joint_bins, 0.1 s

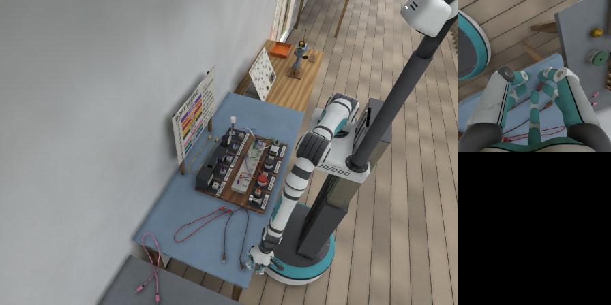R joints -78 74 86 -22 9 86, 192 566 868, 10 19 -98, 97 21 14, 29, tips 0 -23 146, 22 -7 146, 14 19 146, -13 18 146, -22 -7 147. Torso joints 954. Base. Camera 182 1066 2196, 22 -62 -76, -93 -38 4

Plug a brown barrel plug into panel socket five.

131 128 130 135 121 117 38 128 128 128 129 128 129 128 129 129 127 130 129 127 128 129 128 128 128 128
